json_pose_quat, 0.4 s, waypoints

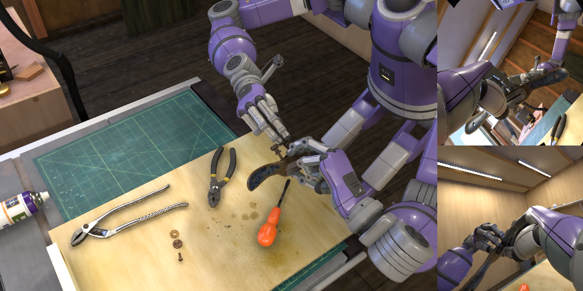R 508 102 1064, -2 94 -33, 71 25 66, 7, tips 15 35 124, 25 57 125, 7 57 125, -10 42 56. L 522 164 1052, 26 -84 -49, 25 54 -80, 25, tips 15 -29 124, 24 -68 125, 6 -70 125, -10 -43 55. Camera 892 459 1618, -37 -55 -75, -84 55 1
{"right": {"position": [0.508, 0.102, 1.064], "rotation": [0.227, -0.308, -0.756, -0.531], "gripper": 0.007, "thumb": [0.015, 0.035, 0.124], "index": [0.025, 0.057, 0.125], "middle": [0.007, 0.057, 0.125], "ring": [-0.010, 0.042, 0.056]}, "left": {"position": [0.522, 0.164, 1.052], "rotation": [0.176, 0.051, 0.861, -0.475], "gripper": 0.025, "thumb": [0.015, -0.029, 0.124], "index": [0.024, -0.068, 0.125], "middle": [0.006, -0.070, 0.125], "ring": [-0.010, -0.043, 0.055]}}

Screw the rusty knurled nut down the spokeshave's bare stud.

{"right": {"position": [0.507, 0.102, 1.064], "rotation": [0.420, -0.587, -0.566, -0.398], "gripper": 0.000, "thumb": [0.017, 0.046, 0.120], "index": [0.023, 0.051, 0.123], "middle": [0.006, 0.052, 0.123]}, "left": {"position": [0.521, 0.164, 1.052], "rotation": [0.177, 0.050, 0.860, -0.475], "gripper": 0.010, "thumb": [0.018, -0.053, 0.115], "index": [0.023, -0.057, 0.122], "middle": [0.005, -0.056, 0.119], "ring": [-0.010, -0.042, 0.056]}}
